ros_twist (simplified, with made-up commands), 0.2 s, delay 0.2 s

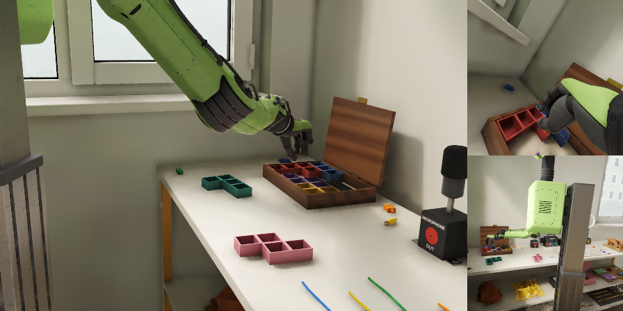R 548 -529 829, 36 -19 -91, 77 -50 40, 14, tips 15 32 125, 24 61 126, 7 61 125, -10 40 66. Base. Camera -738 -503 1154, 96 11 -25, 12 -99 2

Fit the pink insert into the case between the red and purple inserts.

twist: {linear: {x: -0.001, y: -0.002, z: 0.000}, angular: {x: 0.00, y: 0.00, z: 0.00}}
gripper: {position: 0.014}
thumb: {thumb_x: 0.000, thumb_y: 0.000, thumb_z: 0.000}
index: {index_x: 0.000, index_y: 0.000, index_z: 0.000}
middle: {middle_x: 0.000, middle_y: 0.000, middle_z: 0.000}
ring: {ring_x: 0.000, ring_y: 0.000, ring_z: 0.000}
cmd_vel: {linear: {x: -0.174, y: 0.005}, angular: {z: -0.30}}
